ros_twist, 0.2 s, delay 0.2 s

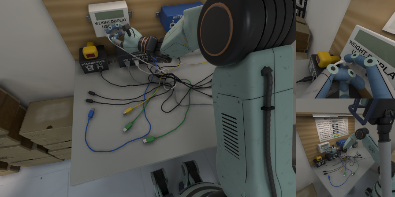R 635 207 1026, 63 77 1, 77 -63 -6, 17, tips 0 28 102, 11 -1 142, -10 1 142. Base. Head -15 56. Camera 55 192 1371, 54 -14 -83, -26 -97 0

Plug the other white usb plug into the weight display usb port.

twist: {linear: {x: 0.016, y: -0.001, z: 0.000}, angular: {x: 0.00, y: 0.00, z: 0.00}}
gripper: {position: 0.014}
thumb: {thumb_x: 0.000, thumb_y: 0.000, thumb_z: 0.000}
index: {index_x: 0.000, index_y: 0.000, index_z: 0.000}
middle: {middle_x: 0.000, middle_y: 0.000, middle_z: 0.000}
cmd_vel: {linear: {x: -0.002, y: 0.000}, angular: {z: 0.00}}
head: {pan: 0.00, tilt: 0.00}
